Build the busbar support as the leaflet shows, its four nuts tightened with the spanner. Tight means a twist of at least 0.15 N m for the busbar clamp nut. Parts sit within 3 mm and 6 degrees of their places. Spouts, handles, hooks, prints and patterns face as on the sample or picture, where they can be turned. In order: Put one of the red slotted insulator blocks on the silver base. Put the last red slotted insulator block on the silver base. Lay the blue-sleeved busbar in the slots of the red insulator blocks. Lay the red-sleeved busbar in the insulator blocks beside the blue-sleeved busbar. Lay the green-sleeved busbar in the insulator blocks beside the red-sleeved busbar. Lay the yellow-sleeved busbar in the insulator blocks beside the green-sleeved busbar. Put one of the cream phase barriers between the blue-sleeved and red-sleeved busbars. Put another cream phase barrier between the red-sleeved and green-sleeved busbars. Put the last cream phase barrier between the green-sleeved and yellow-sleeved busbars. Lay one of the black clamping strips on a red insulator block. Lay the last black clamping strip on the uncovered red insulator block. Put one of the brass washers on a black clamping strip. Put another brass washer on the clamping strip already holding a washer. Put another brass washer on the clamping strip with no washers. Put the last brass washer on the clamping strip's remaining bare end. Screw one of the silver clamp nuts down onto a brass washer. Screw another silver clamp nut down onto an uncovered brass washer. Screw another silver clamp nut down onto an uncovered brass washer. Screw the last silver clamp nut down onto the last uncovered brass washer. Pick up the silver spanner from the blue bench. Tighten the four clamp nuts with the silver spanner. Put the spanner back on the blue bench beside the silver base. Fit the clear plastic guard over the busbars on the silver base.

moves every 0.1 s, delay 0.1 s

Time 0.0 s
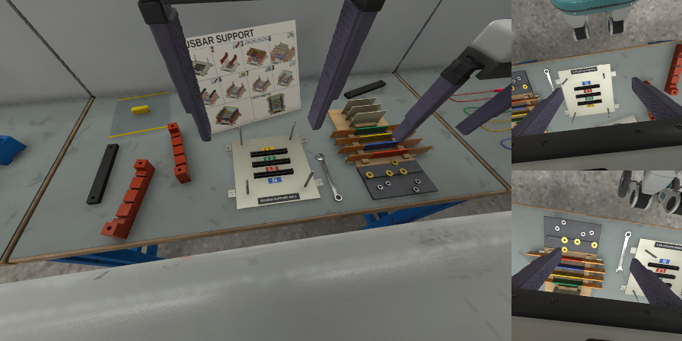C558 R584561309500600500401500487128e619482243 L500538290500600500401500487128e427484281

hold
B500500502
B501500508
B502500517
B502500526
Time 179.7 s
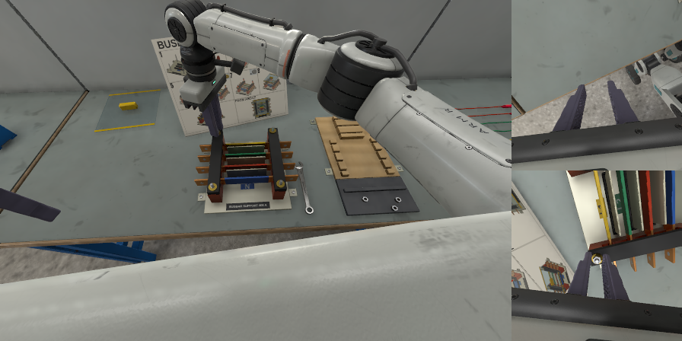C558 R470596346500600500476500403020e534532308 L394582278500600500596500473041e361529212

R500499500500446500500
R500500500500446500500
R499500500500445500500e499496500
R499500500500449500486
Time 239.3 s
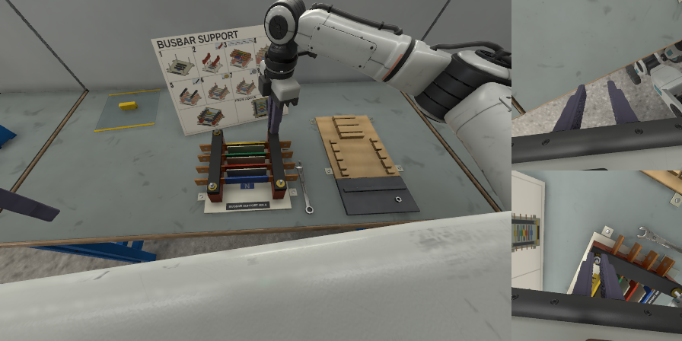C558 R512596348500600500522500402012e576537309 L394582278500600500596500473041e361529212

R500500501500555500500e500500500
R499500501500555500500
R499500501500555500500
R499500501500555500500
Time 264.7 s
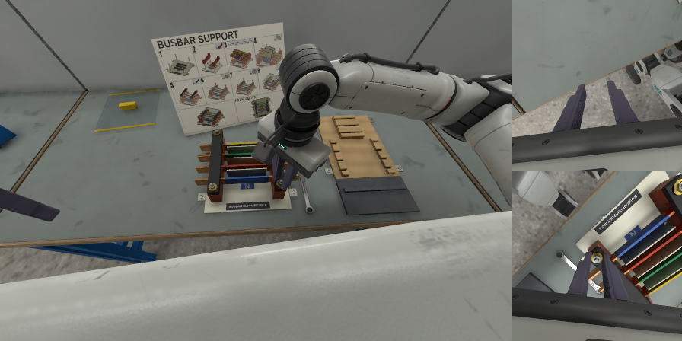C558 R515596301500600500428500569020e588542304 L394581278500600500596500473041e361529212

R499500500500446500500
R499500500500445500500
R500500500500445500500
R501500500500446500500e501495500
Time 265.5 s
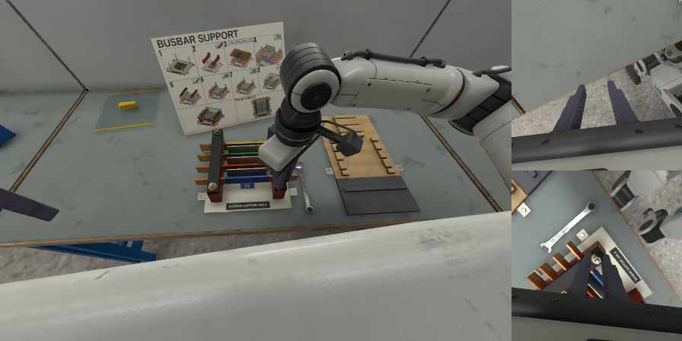C558 R515596301500600500438500422020e589540304 L394581278500600500596500473041e361529212

R500500500500446500500
R500500500500446499500e500496501
R500500500500445499500
R499500500500445500500
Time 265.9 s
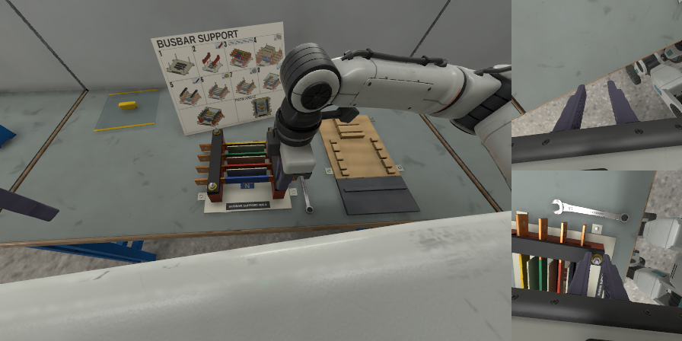C558 R515596301500600500516500401020e589539304 L394581278500600500596500473041e361529212

R500500500500446500500
R501500500500446500500
R500500500500445500500
R500500500500445500500e502496500
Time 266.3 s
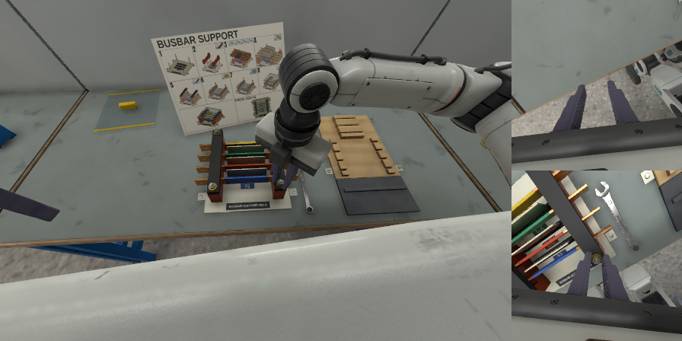C558 R515596301500600500584500446020e589539305 L394581278500600500596500473041e361529212

R500500500500449500486
R500500500500469500500
R500500500500490500500
hold
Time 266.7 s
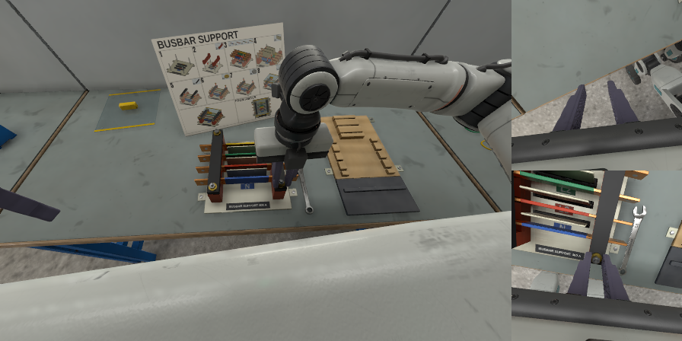C558 R515596301500600500599500512019e589538305 L394582278500600500596500473041e361529212

R501500500500500500500
hold
R501500500500504500500
R501500500500524500500
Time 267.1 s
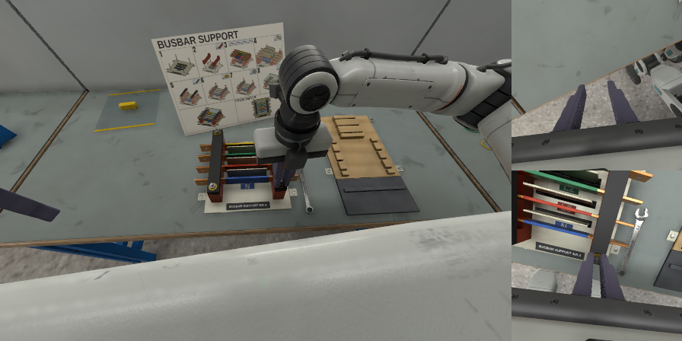C558 R515596301500600500599500513012e589538305 L394582278500600500596500473041e361529212

R501500500500545500500
R501500500500554500500
R501500500500555500500e500499500
R501500500500555500500
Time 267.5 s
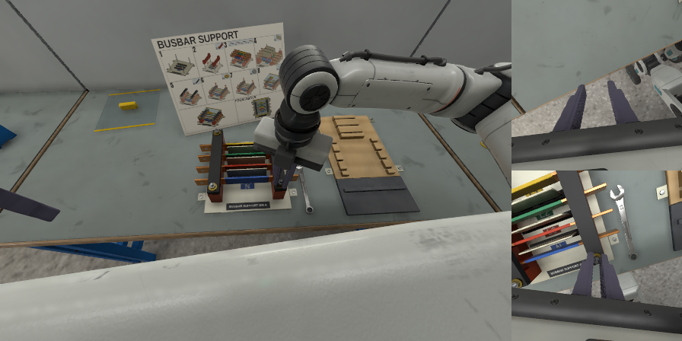C558 R515596301500600500586500449012e589539304 L394582278500600500596500473041e361529212

R501500500500555500500
R500500500500554500500
R500500500500554500500
R500500500500555500500
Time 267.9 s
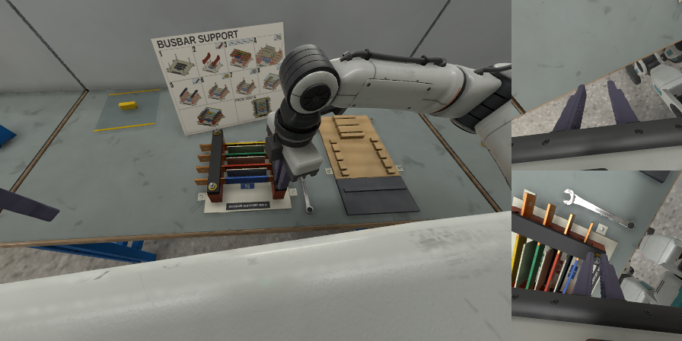C558 R515596301500600500520500402012e589539304 L394581278500600500596500473041e361529212

R500500501500555500500
R500500501500554500500e501500500
R500500501500554500500
R500500501500555500500
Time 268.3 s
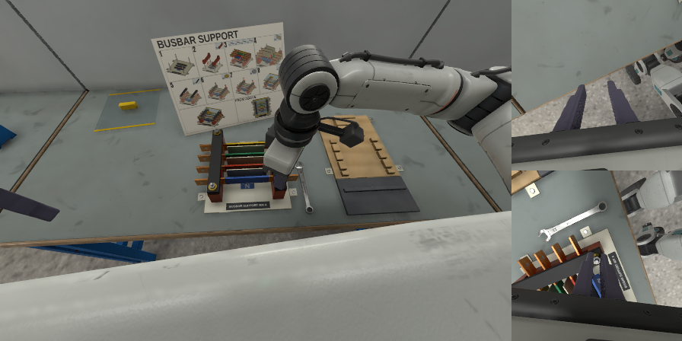C558 R515596301500600500441500419012e589540305 L394581278500600500596500473041e361529212

R500500501500555500500
R501500501500555500500
R501500501500555500500e499499500
R501500501500555500500
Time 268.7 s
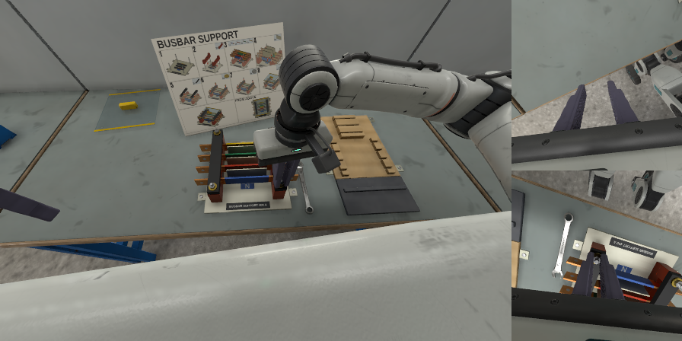C558 R515596301500600500400500490012e589542304 L394581278500600500596500473041e361529212

R501500501501555500500
R501500501500554499500
R501500501500550500500
R501500501500532500500
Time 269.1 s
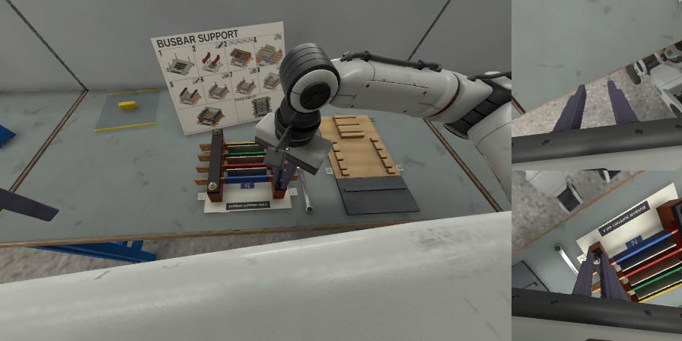C558 R515596301500600500425500567012e589542304 L394581278500600500596500473041e361529212

hold
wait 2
R500500500500500500500
hold
hold
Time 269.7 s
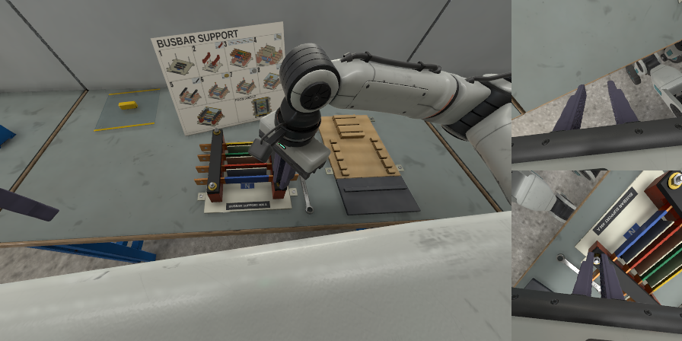C558 R514596301500600500439500580012e588543304 L394581278500600500596500473041e361529212

hold
R500500500500500500510
R500500500500500500508
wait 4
R500500500500491500500
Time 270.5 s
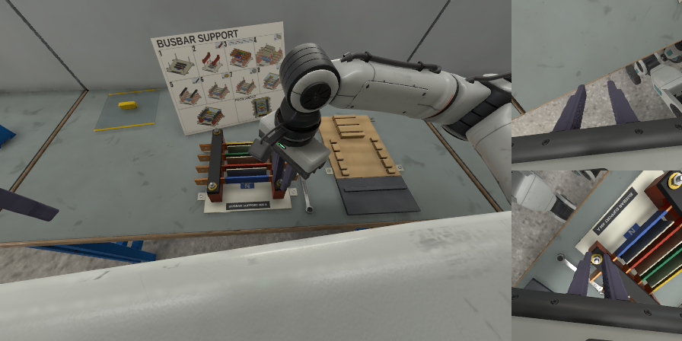C558 R514596301500600500439500580020e588543304 L394581278500600500596500473041e361529212

R501500500500468499500
R501500501500450499500
R500500501500444500500
R500500500500443500500
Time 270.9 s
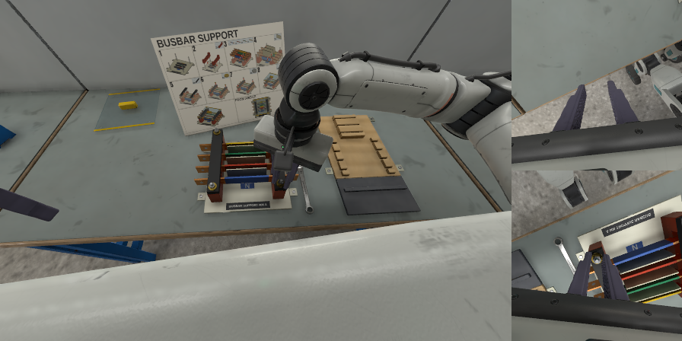C558 R515596301500600500407500537020e588542304 L394581278500600500596500473041e361529212

R500500500500443500500
R500500500500443500500e503496500
R500500500500444500500
R500500500500444500500
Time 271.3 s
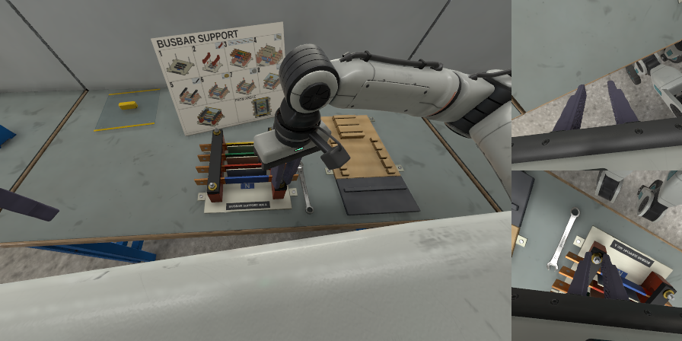C558 R515596301500600500412500453020e589541304 L394581278500600500596500473041e361529212

R500500500500443500500
R500500500500443500500
R500500500500443500500
R500500500500443500500e499494501
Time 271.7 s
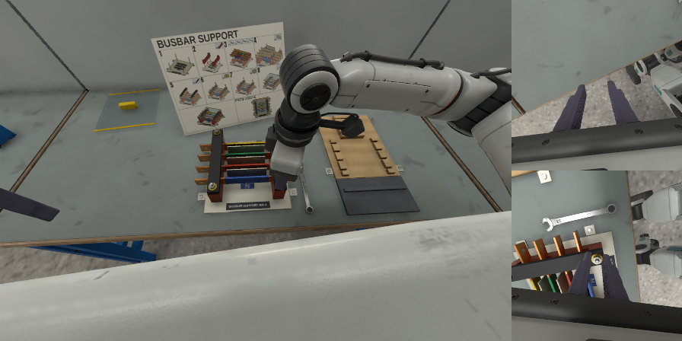C558 R515596301500600500479500402020e589540304 L394581278500600500596500473041e361529212

R500500500500443500500
R500499500500443500500
R500499500500443500500
R500500500500443500500
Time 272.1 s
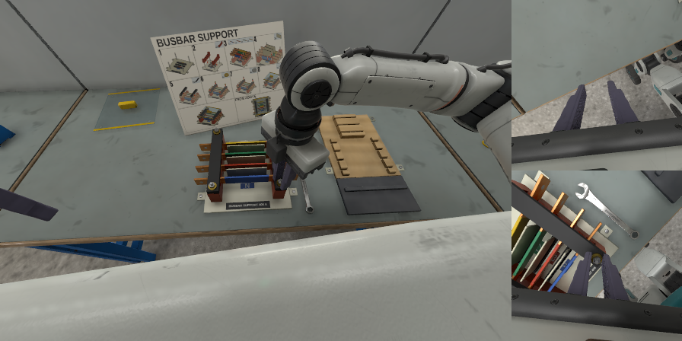C558 R515595301500600500562500422020e589538305 L394581278500600500596500473041e361529212

R500501500500443500500
R500500500500443500500
R500500500500443500500e502496500
R500500500500444500500
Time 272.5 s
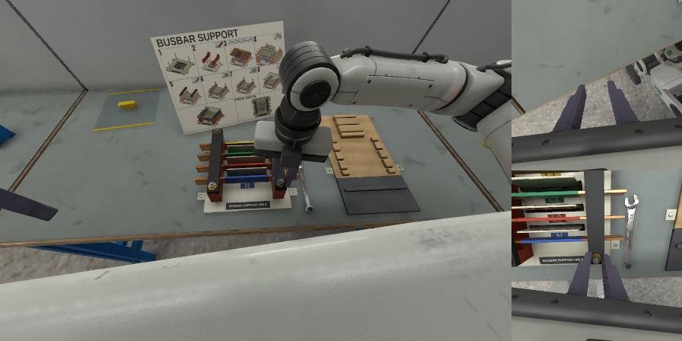C558 R515595301500600500600500497020e589538305 L394581278500600500596500473041e361529212

R500500500500444500500
R500500500500443500500
R500500500500443500500
R500500500500452500486
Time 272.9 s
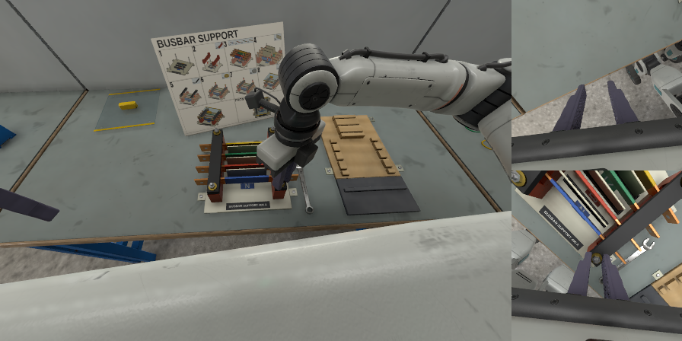C558 R515596301500600500567500575020e589537305 L394581278500600500596500473041e361529212

R500500500500474500500
hold
hold
hold
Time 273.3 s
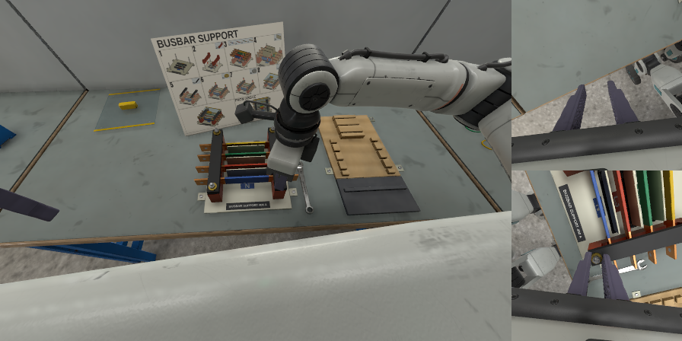C558 R515596301500600500538500592013e589537305 L394581278500600500596500473041e361529212

hold
R500500501500509500500
R500500501500531500500e502499500
R500500501500550500500
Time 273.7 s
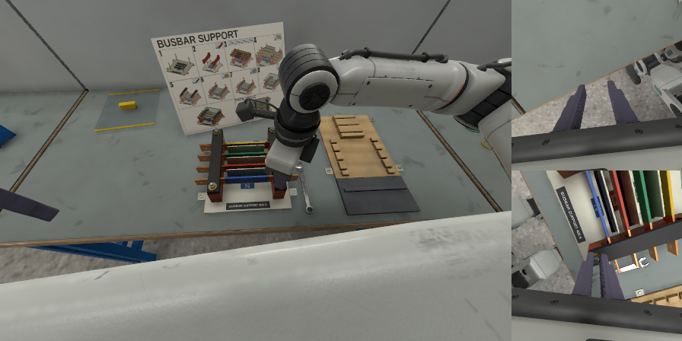C558 R515596301500600500549500587012e589537305 L394581278500600500596500473041e361529212

R500500501500557500500
R500500501501557500500
R500500501501557500500e501499500
R501500501501558500500
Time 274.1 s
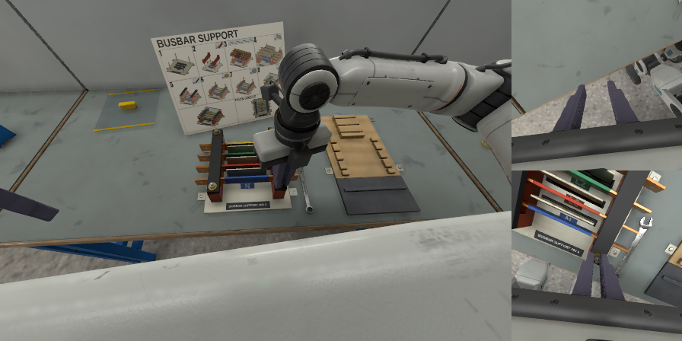C558 R515596301500600500598500521012e589538305 L394581278500600500596500473041e361529212

R501500501501557500500
R501500501501557500500
R501500501501557500500
R501500501501557500500
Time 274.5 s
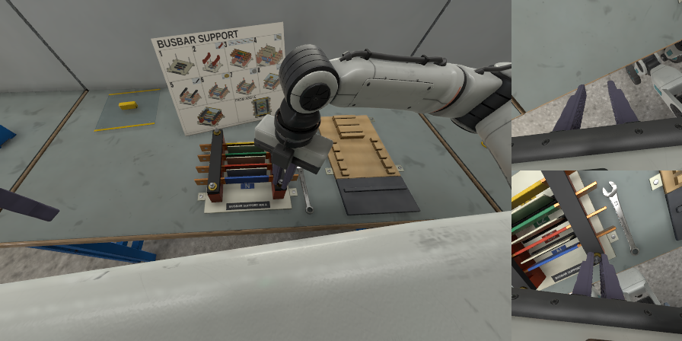C558 R515596301500600500579500438012e589539305 L394581278500600500596500473041e361529212

R501500501500557500500e500499500
R501500501500557500500
R501500501500557499500
R501500501500557499500
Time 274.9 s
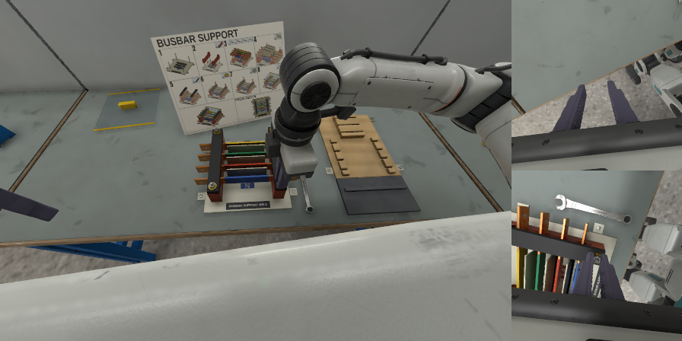C558 R514596301500600500503500400012e589539305 L394581278500600500596500473041e361529212

R501500500500557500500
R501500500500557500500
R501500500500557500500
R501500500500557500500
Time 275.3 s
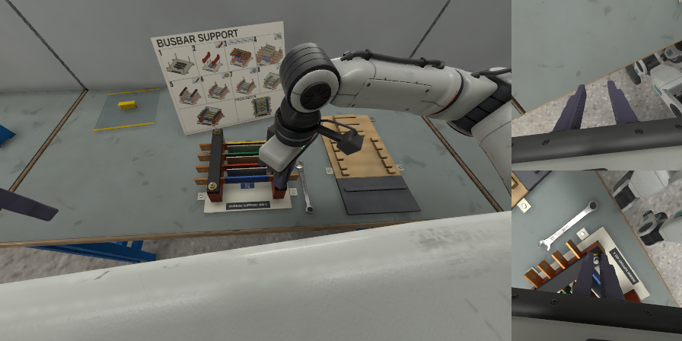C558 R514596301500600500425500433012e589540304 L394581278500600500596500473041e361529212

R501500500500557500500e499499500
R501500500500557500500
R501500500500557500500
R501500500500556500500
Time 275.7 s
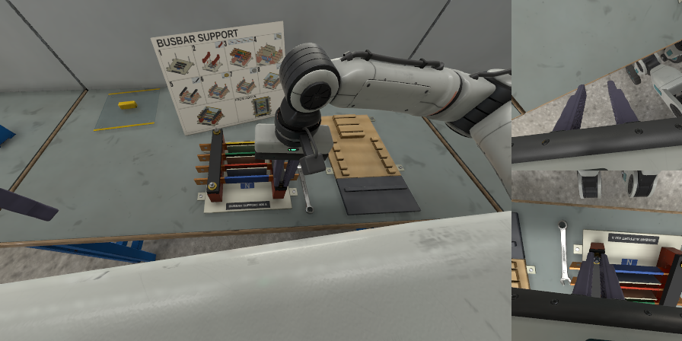C558 R515596301500600500401500515012e589541304 L394581278500600500596500473041e361529212

R501500500500556500500
R500500500500548500500
R500500500500526500500
hold
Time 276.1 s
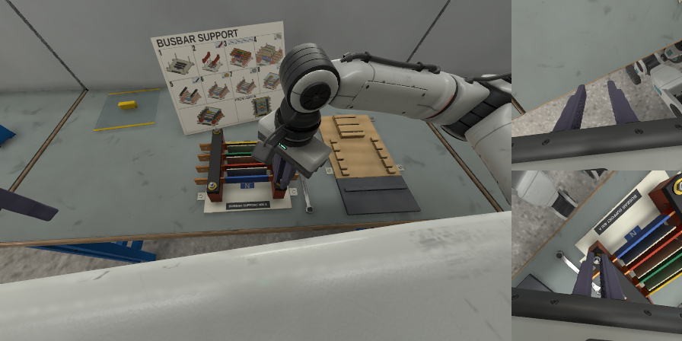C558 R515596301500600500434500575012e588543304 L394581278500600500596500473041e361529212

R500500500500501500500
hold
hold
R500500500500500500510
R500500500500500500508
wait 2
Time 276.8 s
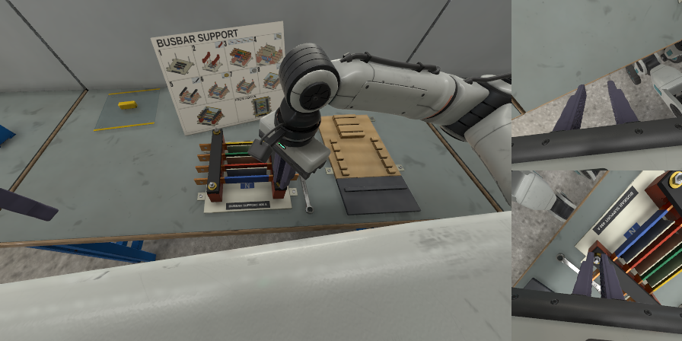C558 R515596301500600500439500579012e588543304 L394581278500600500596500473041e361529212

hold
hold
R500500500500491500500
R500500500500468500500
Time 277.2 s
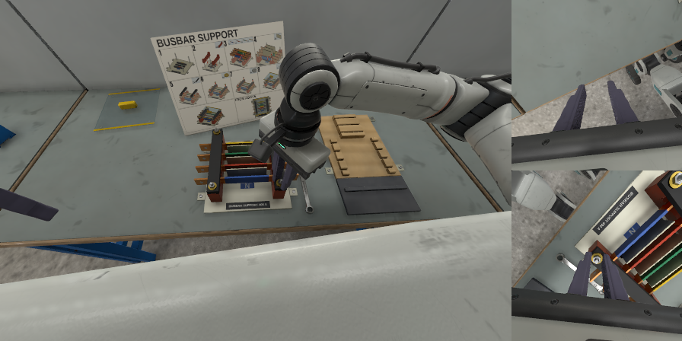C558 R515596301500600500438500578020e588543304 L394581278500600500596500473041e361529212

R500500500500450500500
R500500500500444500500e502495500
R500500500500443500500
R500500500500443500500
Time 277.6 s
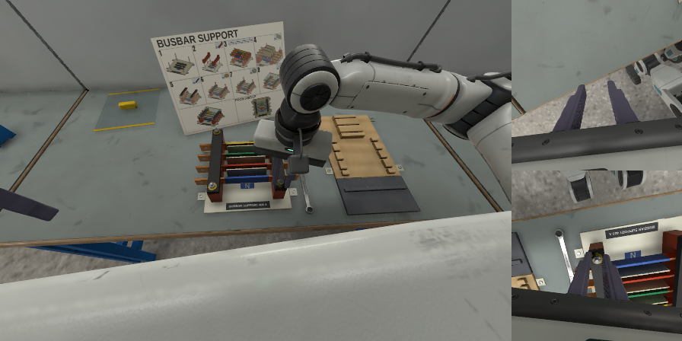C558 R515596301500600500404500527020e589542304 L394581278500600500596500473041e361529212

R500500500500444499500
R500500500500444499500
R500500500500443500500
R500500500500443500500e503495500
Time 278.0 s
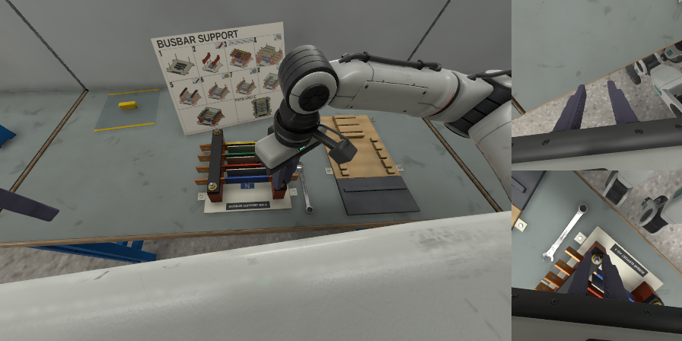C558 R515596301500600500424500435020e588541304 L394581278500600500596500473041e361529212

R500500500500443500500
R500500500500443500500
R500500500500443500500
R500499500500443500500
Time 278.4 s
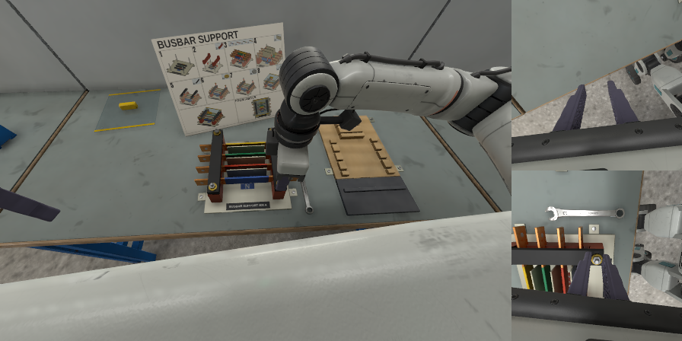C558 R515596301500600500490500400020e589540304 L394582278500600500596500473041e361529212

R500500500500443500500
R500500500500443500500
R500500500500443500500
R500500500500443500500
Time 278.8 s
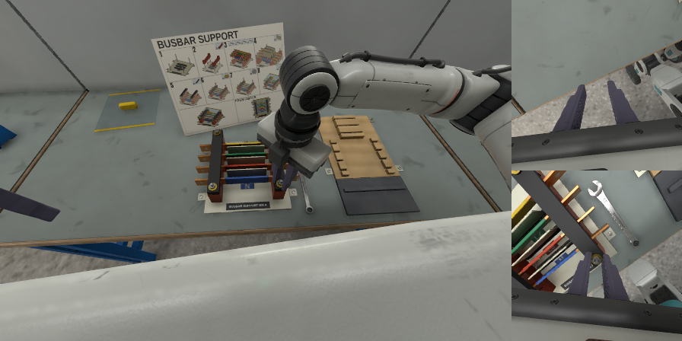C558 R515596301500600500578500437020e589540304 L394582278500600500596500473041e361529212

R500500500500443500500e499494501
R500499500500444500500
R500499500500444500500
R500500501500443500500
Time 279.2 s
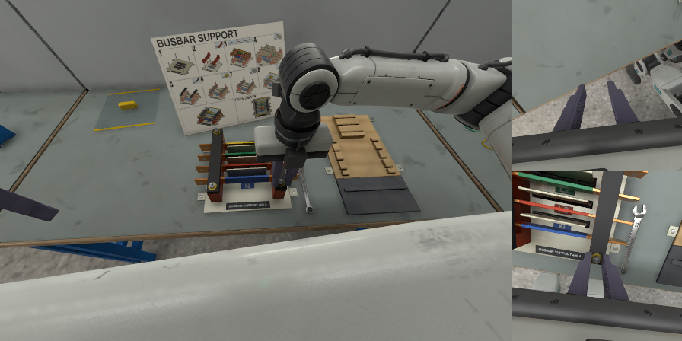C558 R515596301500600500598500518020e589537305 L394581278500600500596500473041e361529212

R500500500500443500500
R500500500500443500500
R500500500500452500497
R500500500500474500500
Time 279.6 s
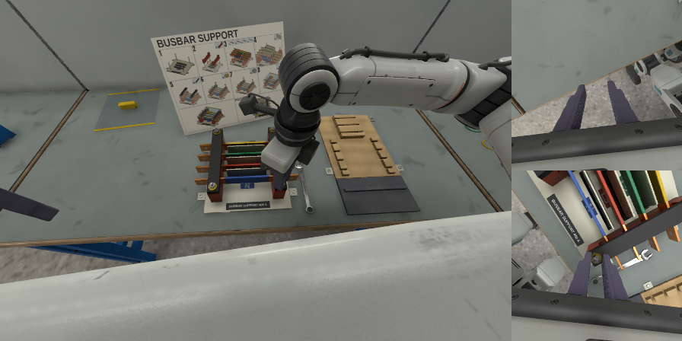C558 R515596301501600500558499581020e589537305 L394581278500600500596500473041e361529212

R500500500500493500496
hold
R500500500500500500497
hold
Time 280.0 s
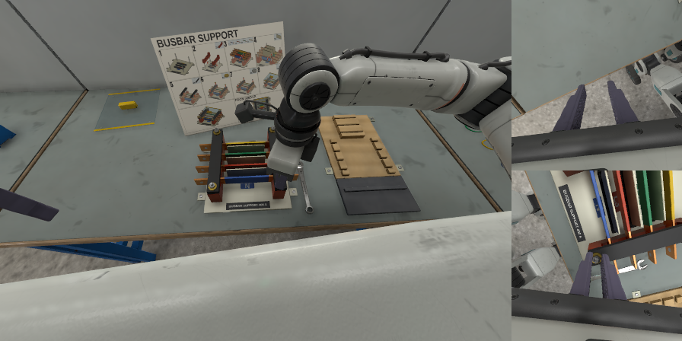C558 R515596301500600500538500592013e589537305 L394581278500600500596500473041e361529212

R500500501500500500497
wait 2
R500500501500501500496
R500500501500510500509
R500500501500532500500e501498500
R500500501500550500500
